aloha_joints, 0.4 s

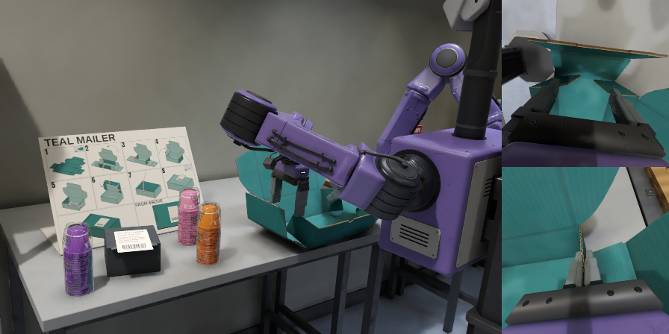R joints 143 7 23 130 -128 -46 -25, 509 -140 858, 72 0 -70, -1 -100 0, 6. L joints 119 40 63 114 80 88 126, 449 123 907, 5 -1 -100, 99 -9 5, 94. Torso joints 668. Base. Camera -429 1008 1347, 73 -63 -26, -64 -77 5
[2.086, 0.698, 1.106, 1.991, 1.395, 1.538, 2.196, 0.99, 2.491, 0.130, 0.408, 2.268, -2.227, -0.804, -0.439, 0.07, 0.668, 0.000, 0.000, 0.000]

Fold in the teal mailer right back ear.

[2.068, 0.688, 1.096, 1.979, 1.380, 1.518, 2.194, 1.00, 2.477, 0.121, 0.403, 2.248, -2.221, -0.777, -0.461, 0.00, 0.667, 0.000, 0.000, 0.000]
